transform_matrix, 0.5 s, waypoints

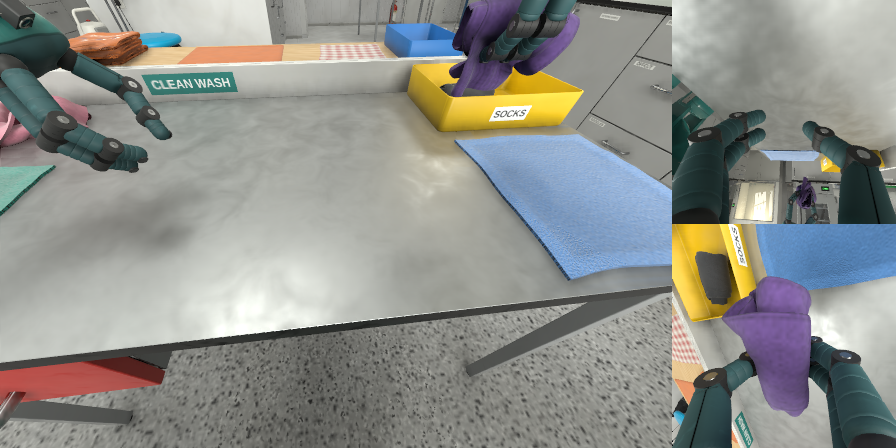R 479 -252 979, 37 -9 -93, -91 19 -38, 18, tips 0 -23 145, 12 12 146, -12 12 146. L 469 162 902, -12 -57 -82, 98 -21 0, 41, tips 0 29 146, 12 -28 147, -12 -28 147. Base. Head -10 48. Camera 185 -14 1037, 66 -12 -74, -17 -98 0
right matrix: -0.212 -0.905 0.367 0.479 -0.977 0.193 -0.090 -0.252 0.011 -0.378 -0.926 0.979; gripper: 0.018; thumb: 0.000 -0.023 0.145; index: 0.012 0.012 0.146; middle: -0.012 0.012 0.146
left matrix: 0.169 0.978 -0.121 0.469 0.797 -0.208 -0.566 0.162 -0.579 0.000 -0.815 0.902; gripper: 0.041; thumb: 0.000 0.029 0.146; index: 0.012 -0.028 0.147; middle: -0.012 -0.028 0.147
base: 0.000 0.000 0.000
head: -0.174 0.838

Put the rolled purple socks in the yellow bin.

right matrix: -0.213 -0.906 0.367 0.480 -0.977 0.193 -0.090 -0.252 0.010 -0.378 -0.926 0.979; gripper: 0.003; thumb: 0.000 -0.020 0.145; index: 0.012 0.010 0.146; middle: -0.012 0.010 0.146
left matrix: 0.169 0.978 -0.121 0.469 0.798 -0.208 -0.566 0.162 -0.579 -0.001 -0.815 0.902; middle: -0.012 -0.029 0.146
base: 0.009 -0.016 -0.013
